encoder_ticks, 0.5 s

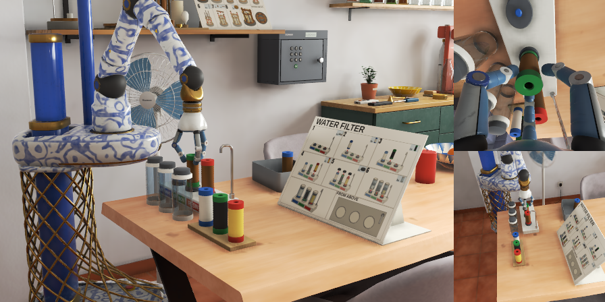R joints 49 31 8 111 -7 39 -30, 379 -291 137, 0 0 -100, 99 -11 0, 41, tips 0 -27 146, 26 15 146, -26 15 146. Torso joints 546. Base. Camera 539 -2020 519, -3 98 -20, 100 3 0
2604,2395,2140,3311,1969,2493,1708,41,0,-27,146,26,15,146,-26,15,146,546,0,0,2048

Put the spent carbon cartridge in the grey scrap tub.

2607,2378,2145,3308,1972,2513,1700,16,0,-14,142,10,6,141,-10,6,141,546,0,0,2048
